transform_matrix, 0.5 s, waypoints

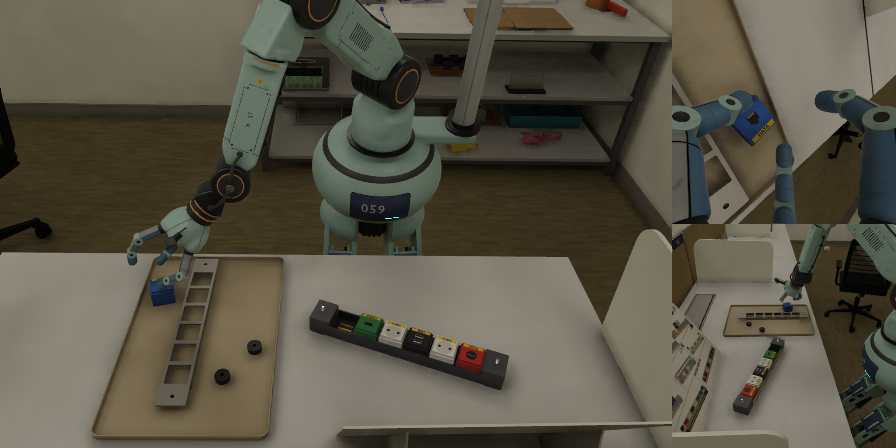R 333 -472 91, 18 -66 -73, -74 -58 34, 65, tips 0 -41 146, 35 20 146, -35 20 146. Base. Camera 1164 -129 855, -79 2 -62, 1 100 2
matrix: 0.648 -0.739 0.183 0.333 -0.474 -0.580 -0.662 -0.472 0.596 0.342 -0.726 0.091; gripper: 0.065; thumb: 0.000 -0.041 0.146; index: 0.035 0.020 0.146; middle: -0.035 0.020 0.146
base: 0.000 0.000 0.000

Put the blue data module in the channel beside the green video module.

matrix: 0.651 -0.735 0.189 0.333 -0.468 -0.586 -0.661 -0.473 0.597 0.342 -0.726 0.083; thumb: 0.000 -0.041 0.147
